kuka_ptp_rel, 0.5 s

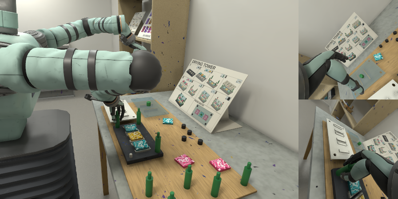R joints 93 42 -99 127 51 -66 103, 379 13 64, 0 3 -100, 73 68 2, 19, tips 12 22 105, 21 53 106, 5 54 105. L joints 102 62 -72 113 100 -98 106, 524 122 272, 0 0 -100, -100 0 0, 81, tips 13 10 103, 18 -89 104, 3 -90 105. Torso joints 227. Base. Camera 228 -714 450, 35 86 -37, 93 -37 3

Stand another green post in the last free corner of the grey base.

R: PTP_REL {A1 7.96, A2 5.42, A3 2.78, A4 4.91, A5 9.87, A6 0.46, A7 -1.81}
R: GRIP(31.4)
R: SET_thumb({thumb_x 0.5, thumb_y -3.0, thumb_z -0.5})
R: SET_index({index_x -0.5, index_y 6.1, index_z -1.0})
R: SET_middle({middle_x 0.1, middle_y 4.6, middle_z -0.1})
L: PTP_REL {A1 -0.01, A2 -0.06, A3 -0.03, A4 -0.01, A5 -0.03, A6 -0.01, A7 0.05}
